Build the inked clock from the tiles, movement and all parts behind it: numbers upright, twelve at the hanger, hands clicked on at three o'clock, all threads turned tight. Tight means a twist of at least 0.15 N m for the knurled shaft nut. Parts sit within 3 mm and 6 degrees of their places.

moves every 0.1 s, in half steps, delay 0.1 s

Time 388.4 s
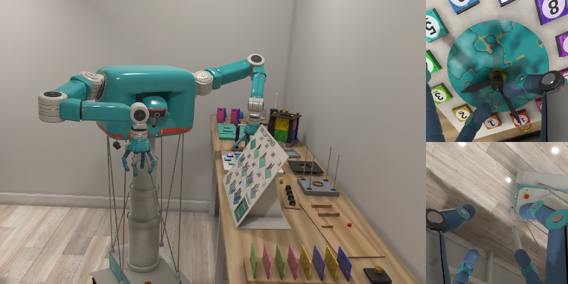C516 R438634596500600500512500599067t500460623i541500623m500540623r460500623e367575585 L555642715500600500459500591022t500518611i596500608m500482611r404500609e556549775

L511450507500492500500m500499500
L533430514500478500500
L556418520499464498500
L571414525500456500500
L575414526502454499500
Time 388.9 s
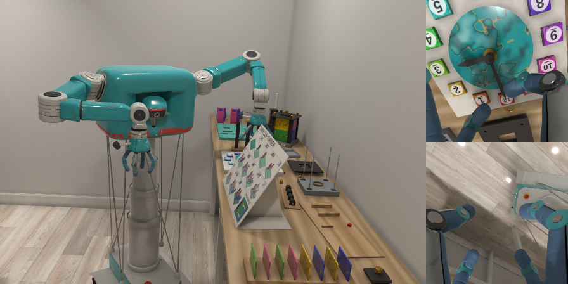C516 R438634596500600500512500599067t500460623i541500623m500540623r460500623e367575585 L564626718500600500442500582024t500519611i596500609m500481611r404500609e548542783

L575416526502454499500
L573418524500454500500
L559434521500462500500e498504505
L542452515500474500500
L520474508500488500500
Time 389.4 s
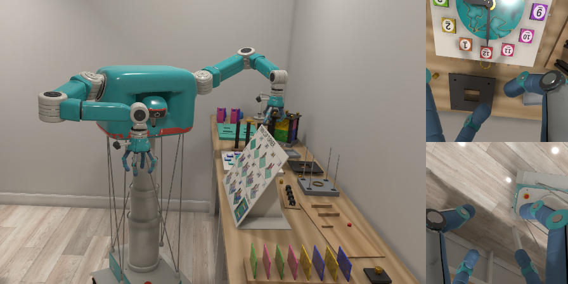C516 R438634596500600500512500599067t500460623i541500623m500540623r460500623e367575585 L581607724500600500417500555024t500519611i596500609m500481611r404500609e546541785

hold
hold
hold
B503500498
B510500491
